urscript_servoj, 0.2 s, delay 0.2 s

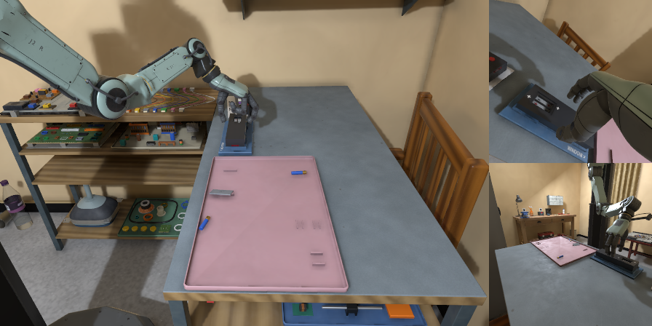R joints -45 33 68 -33 -82 59, 629 409 881, 2 0 -100, 97 -26 2, 73, tips 20 10 149, 31 102 150, 8 102 150, -13 48 79. Torso joints 682. Camera 433 -659 1359, 17 84 -52, 98 -22 -3
servoj([-0.7869, 0.5799, 1.1909, -0.5684, -1.4232, 1.0316])
rq_move(94)
set_thumb([0.020, 0.010, 0.149])
set_index([0.031, 0.102, 0.150])
set_middle([0.008, 0.102, 0.150])
set_ring([-0.013, 0.048, 0.079])
set_torso([0.682])

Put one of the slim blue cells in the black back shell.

servoj([-0.7869, 0.5749, 1.1012, -0.5782, -1.3431, 1.0844])
rq_move(95)
set_ring([-0.013, 0.049, 0.079])
set_torso([0.715])
